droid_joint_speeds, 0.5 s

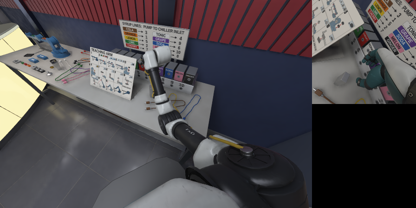R joints 46 4 91 -2 -93 5, 627 -274 195, 11 -3 -99, 99 -13 11, 49, tips 15 18 124, 21 82 126, 4 83 125, -12 85 122, -27 83 111. Torso joints 353. Base. Head -25 48. Camera 80 -37 600, 58 -28 -76, -42 -91 1

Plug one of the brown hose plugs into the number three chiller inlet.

[-0.07, -0.04, -0.17, 0.00, 0.09, 0.02, 0.37, 0.000, 0.000, 0.000, 0.000, 0.000, 0.000, 0.000, 0.000, 0.000, 0.000, 0.000, 0.000, 0.000, 0.000, 0.000, 0.000, 0.000, 0.000, 0.000, 0.00, 0.00]
